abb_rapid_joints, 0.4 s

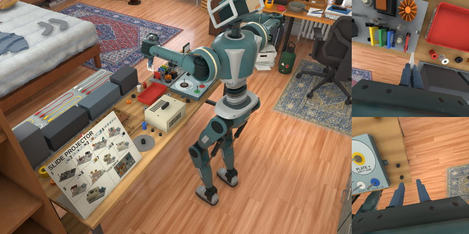R joints 75 85 -82 101 -93 84 1, 390 -473 151, 0 0 -100, 26 -96 0, 31. L joints 96 20 -114 71 94 -68 65, 590 134 135, 16 5 -99, -26 96 0, 5. Torso joints 447. Base. Camera -797 1195 1201, 55 -51 -67, -69 -73 -1
T_ROB_R: MoveAbsJ [75.1,84.7,-81.7,100.7,-92.6,83.5,0.7], vmax, fine, tool0;
T_ROB_R: g_MoveTo 30.8;
T_ROB_L: MoveAbsJ [96.4,20.4,-113.6,70.6,94.0,-68.0,65.3], vmax, fine, tool0;
T_ROB_L: g_MoveTo 4.7;
Set_torso [447.5];
Set_base [0.0,0.0,0.0];

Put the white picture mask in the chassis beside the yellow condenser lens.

T_ROB_R: MoveAbsJ [75.1,84.8,-81.7,100.7,-92.5,83.6,0.7], vmax, fine, tool0;
T_ROB_L: MoveAbsJ [93.7,3.3,-111.5,55.6,96.1,-70.9,67.5], vmax, fine, tool0;
T_ROB_L: g_MoveTo 0.0;
